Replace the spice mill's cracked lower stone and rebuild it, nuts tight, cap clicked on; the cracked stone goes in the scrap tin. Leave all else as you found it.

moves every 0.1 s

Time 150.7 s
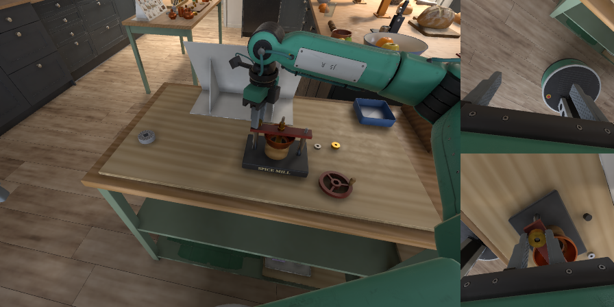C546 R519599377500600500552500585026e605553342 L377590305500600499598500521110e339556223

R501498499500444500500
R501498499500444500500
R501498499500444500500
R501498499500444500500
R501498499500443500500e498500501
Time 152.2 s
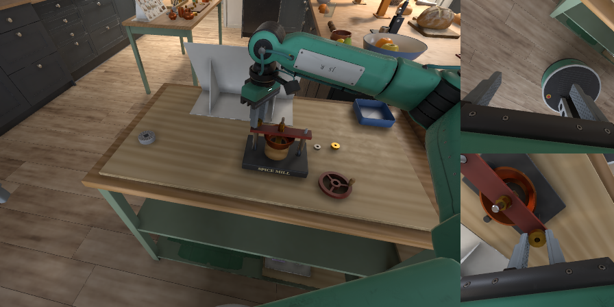C546 R519599377500600500434500425026e604557342 L377591305500600499598500521110e339556223

hold
R501499499
hold
R501498499
R501493499
R500486499500502500500
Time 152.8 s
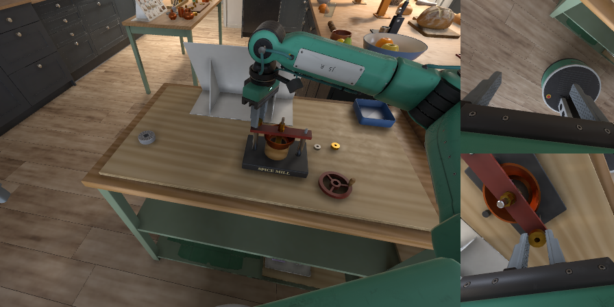C546 R519598377500600500442500419026e604557342 L377591305500600499598500521110e339556223

R499477498500510500500
R498471497500519500500
R495476495500522500500e493486502
R491488493500522500500e491490503
R488502491500527500500
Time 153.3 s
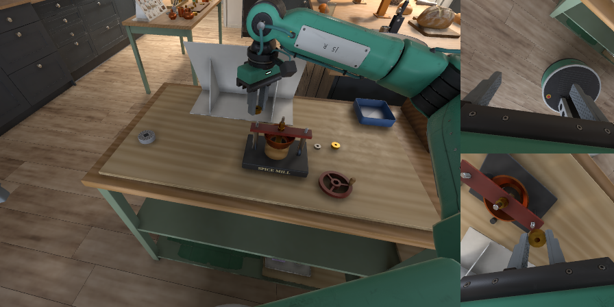C546 R517587376500600500423500437026e602550343 L377590305500600499598500521110e339556224

R486512490500533500500
R486520490500539500500
R487523491500542501500
R488523492500544501500
R490523492500545500500
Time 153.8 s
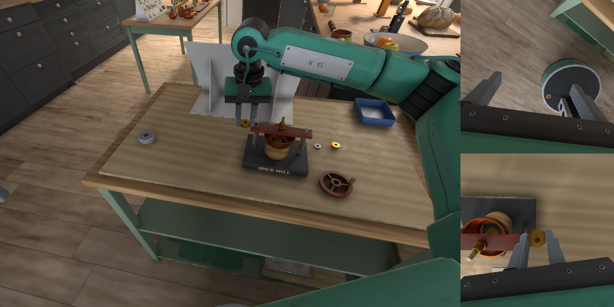C546 R509597371500600500400500506026e598554345 L377590305500600499598500521110e339556224

R490523492500545500500e493505503
R490523492501545500500e493506503
R490522493501546500500
R491524493500546501500
R491526493500545501500
